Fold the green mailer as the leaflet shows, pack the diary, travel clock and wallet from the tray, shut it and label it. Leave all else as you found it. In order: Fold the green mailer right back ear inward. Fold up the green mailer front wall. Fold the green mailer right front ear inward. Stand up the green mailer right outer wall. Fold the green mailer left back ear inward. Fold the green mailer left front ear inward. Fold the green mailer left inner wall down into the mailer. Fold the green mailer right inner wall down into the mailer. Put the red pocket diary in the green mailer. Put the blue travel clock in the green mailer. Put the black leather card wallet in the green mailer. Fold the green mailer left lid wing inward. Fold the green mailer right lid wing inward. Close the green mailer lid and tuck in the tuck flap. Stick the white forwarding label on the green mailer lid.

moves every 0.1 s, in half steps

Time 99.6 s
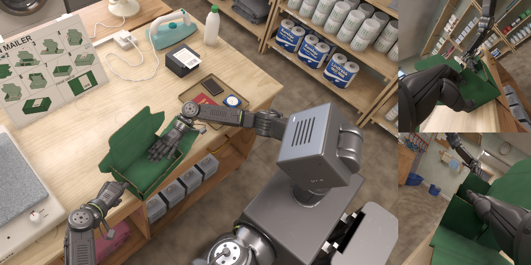C556 R492769399485587453435455438024t546588562i522620582m503629586r485622582l467604571e581728415 L458746354520588542457547423025t512487604i513435605m505463562r491466555l482467550e462696253

L535498555
Rt502499500 L532506552496498498500
Rt502498501 L528516548494502503500i500498500
L525524544491504507500
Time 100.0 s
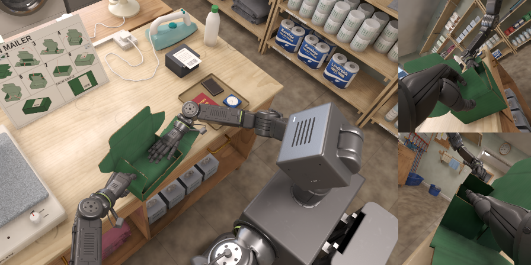C556 R492770399485587453435455438025t546587562i522620582m503629586r485622582l467604571e581728415 L463747362522589540459546421023t512487604i513438605m505463562r491466555l482467550e460697259

Rt501499501 L518530535487508510500i499494500
Rt504498500 L513532528482514512500
L508532519478516513500i499494500
L506530517474516517500i500495501
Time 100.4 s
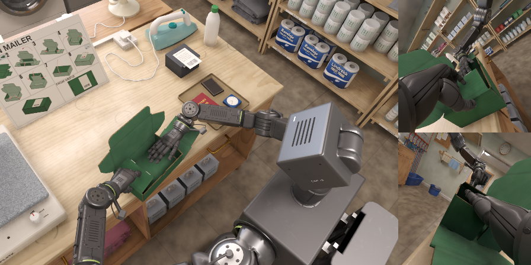C556 R492770399484587453435455438026t549586563i522620582m503629586r485622582l467604571e581728415 L464752366519593530451536421026t512487604i512433605m505463562r491466555l482467550e458698266

L506524513469512520500
Rt501500500 L507518511465506524500i500499501e483462550
Rt498501500 L507514509462502525500t500497500e483454552
Rt496502499 L505512509460500527500t501487498i501512498m500500499r500500499l500500499e485450556
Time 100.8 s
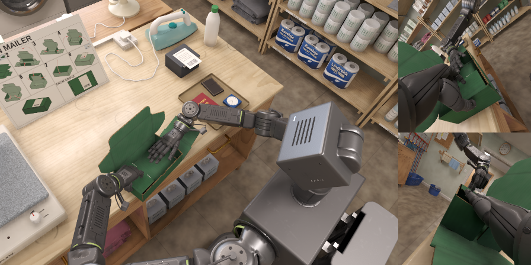C556 R492770399484587453435455438026t548586562i522620582m503629586r485622582l467604571e581728415 L465756367508599512444514418027t512487604i512431606m505463562r491466555l482467550e456693274

L505514509460500527500t502476495i503523495m500500497r500500497l500500498e488456563
Rt496502499 L505514507462500527500t503469491i504530492e491460567
Rt497502500 L507516507462500527500t502479495i502515497m500500497l501500498e495464570
Rt496502500 L507516509464500526500t501487497i499500500m500500497r500500498l501500498e497466566
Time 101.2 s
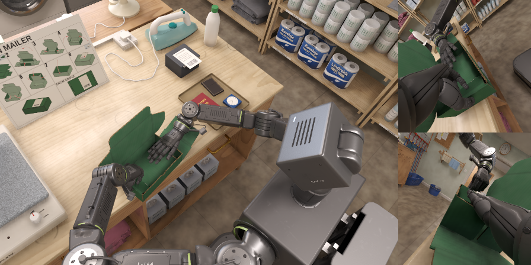C556 R492770399485587453436455438023t544589561i522620582m503629586r485622582l467604571e581728415 L464758366494599491444489418011t513481604i515451602m505463559r492466553l482467547e454686283

Rt496501500 L507514509473500519500t501493499i499491502r500500498
Rt499499501 Lt501496500i499487503m500500497r500500498l500500498
Lt501497500i499490502r500500498l500500498
Rt501499501 Lt500498500i499494501m500500498r500499498
